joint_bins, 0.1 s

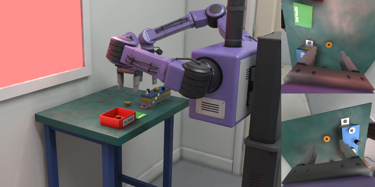R joints 129 27 43 90 -29 -82 -29, 546 -170 90, -1 0 -100, -100 -5 1, 74. L joints 104 8 78 71 -42 -103 5, 543 -17 87, 0 0 -100, 100 5 0, 74. Torso joints 638. Base. Camera -454 1236 538, 57 -77 -29, -80 -60 1

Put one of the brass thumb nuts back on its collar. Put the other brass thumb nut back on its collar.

128 127 128 127 128 128 128 201 128 129 128 128 128 128 128 201 127 128 128 128
